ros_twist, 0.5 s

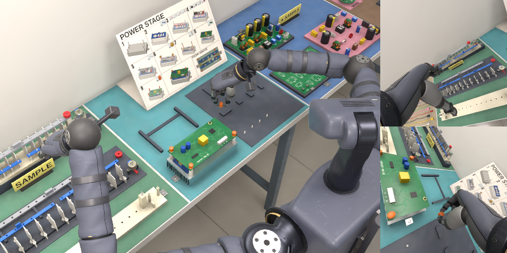R 599 -163 124, 0 0 -100, 74 68 0, 2, tips 15 34 124, 16 57 126, 7 45 62, -10 43 56, -22 42 51. L 540 420 353, 0 0 -100, -99 -17 0, 96, tips 15 12 123, 21 -106 124, 4 -106 125, -13 -107 122, -28 -104 102. Base. Camera -208 688 1333, 49 -44 -75, -65 -76 1

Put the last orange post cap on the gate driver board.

right_twist: {linear: {x: -0.030, y: 0.115, z: -0.013}, angular: {x: 0.00, y: 0.00, z: 0.00}}
right_gripper: {position: 0.000}
right_thumb: {thumb_x: 0.000, thumb_y: 0.000, thumb_z: 0.000}
right_index: {index_x: 0.000, index_y: 0.000, index_z: 0.000}
right_middle: {middle_x: 0.000, middle_y: 0.000, middle_z: 0.000}
right_ring: {ring_x: 0.000, ring_y: 0.000, ring_z: 0.000}
right_little: {little_x: 0.000, little_y: 0.000, little_z: 0.000}
left_twist: {linear: {x: 0.000, y: 0.000, z: 0.000}, angular: {x: 0.00, y: 0.00, z: 0.00}}
left_gripper: {position: 0.096}
left_thumb: {thumb_x: 0.000, thumb_y: 0.000, thumb_z: 0.000}
left_index: {index_x: 0.000, index_y: 0.000, index_z: 0.000}
left_middle: {middle_x: 0.000, middle_y: 0.000, middle_z: 0.000}
left_ring: {ring_x: 0.000, ring_y: 0.000, ring_z: 0.000}
left_little: {little_x: 0.000, little_y: 0.000, little_z: 0.000}
cmd_vel: {linear: {x: 0.000, y: 0.000}, angular: {z: 0.000}}
